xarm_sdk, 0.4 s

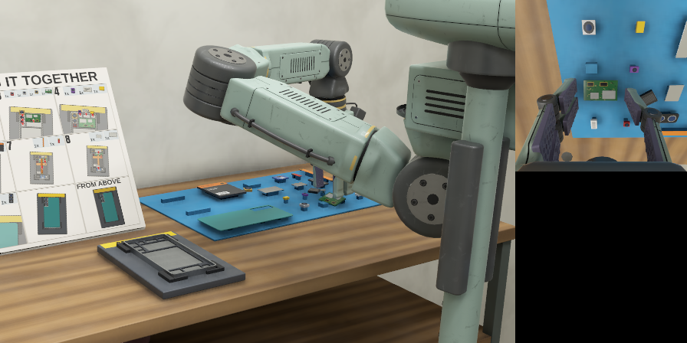R 633 -278 44, -1 -9 -100, 99 -17 0, 61. Base. Camera -332 943 477, 67 -70 -26, -72 -70 3
arm.set_servo_cartesian([632.8, -277.7, 44.0, 179.9, 5.3, 80.3])
arm.set_gripper_position(430)
base.move(0.0, 0.0, 0.0)

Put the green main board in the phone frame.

arm.set_servo_cartesian([631.9, -278.3, 27.8, 180.0, 7.1, 81.0])
